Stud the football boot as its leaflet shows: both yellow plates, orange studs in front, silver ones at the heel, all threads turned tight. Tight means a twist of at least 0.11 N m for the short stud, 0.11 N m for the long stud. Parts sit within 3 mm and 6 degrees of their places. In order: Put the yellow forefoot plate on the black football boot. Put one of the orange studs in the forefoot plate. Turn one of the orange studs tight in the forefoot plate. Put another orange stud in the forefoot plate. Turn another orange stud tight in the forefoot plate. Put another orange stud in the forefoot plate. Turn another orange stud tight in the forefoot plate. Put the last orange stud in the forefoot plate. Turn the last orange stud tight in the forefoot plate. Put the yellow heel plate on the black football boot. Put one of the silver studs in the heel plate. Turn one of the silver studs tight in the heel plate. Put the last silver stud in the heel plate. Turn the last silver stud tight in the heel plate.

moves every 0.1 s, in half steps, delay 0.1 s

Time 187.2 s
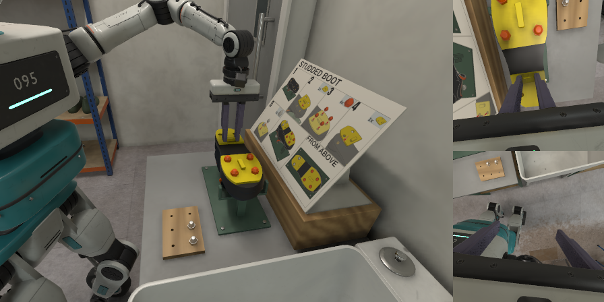C533 R426524298500600500489500401128e390491242 L507591409500600499403500476027e452508459

hold
hold
hold
L500500500501500502510
hold
L500500500500500500500
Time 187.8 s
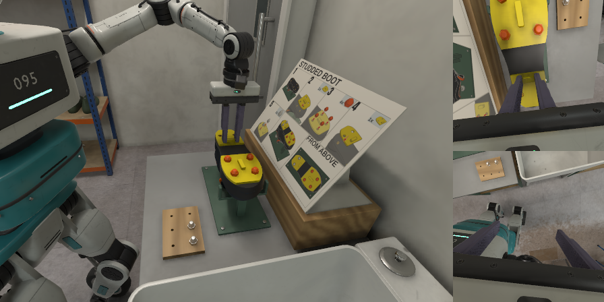C533 R426524298500600500489500401128e390491242 L507592409499600500403499476027e453509458

hold
hold
hold
L498488497
L497464492
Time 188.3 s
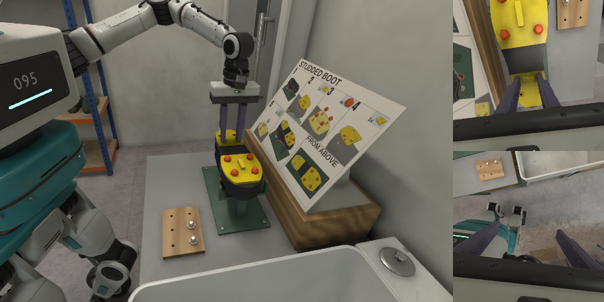C533 R426524298500600500489500401128e390491242 L507592410500600500403500476037e453509459

L489452474500504500495
L476458446500512500500
L463470421500528500500e506472464
L456478401500544500500e512476452
L450490393500562500500e519488444
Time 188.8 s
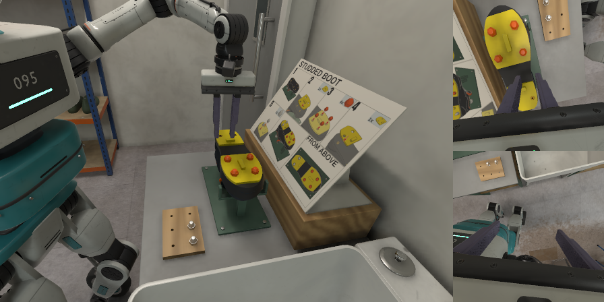C533 R426524298500600500489500401128e390491242 L501582395500600500400500491032e453503454

L449508391500580500500e525500443
L453528396498594501500e531514441
L456550404498602501500e536530440
L463572418500600500500e536542444
L472590434497590500500e534550451
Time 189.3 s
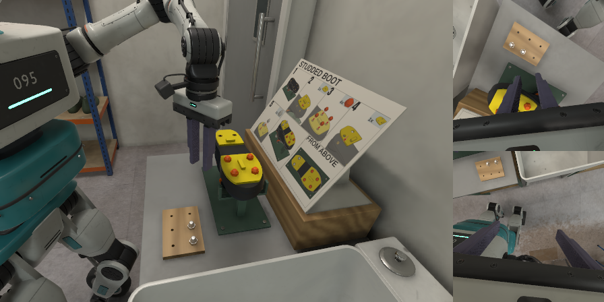C533 R426524298500600500489500401128e390491242 L488589367500600500428500569032e460505437

L479604454497574500500e529556462
L487610472500556500500e525560470
L494598485500536500500e519554479
L498574494497518500500e512538489
L500546500497508500500
